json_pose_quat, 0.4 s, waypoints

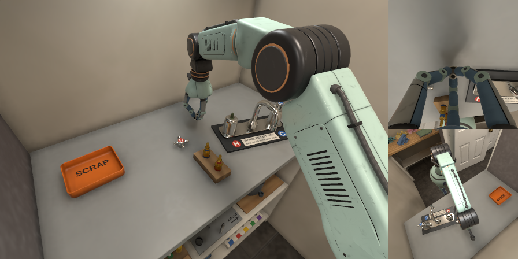R 585 -145 61, -1 0 -100, -71 -71 1, 9, tips 0 -12 147, 10 6 146, -11 7 147. Base. Camera 122 237 490, 60 -48 -64, -59 -80 5
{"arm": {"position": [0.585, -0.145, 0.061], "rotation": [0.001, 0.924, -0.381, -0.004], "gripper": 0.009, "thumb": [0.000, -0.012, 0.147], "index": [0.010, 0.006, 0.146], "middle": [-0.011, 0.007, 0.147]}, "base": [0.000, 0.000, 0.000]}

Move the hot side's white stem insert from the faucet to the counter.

{"arm": {"position": [0.593, -0.139, 0.020], "rotation": [0.001, 0.903, -0.429, -0.004], "gripper": 0.000, "thumb": [0.000, 0.006, 0.137], "index": [-0.009, -0.005, 0.133], "middle": [0.012, -0.008, 0.131]}}
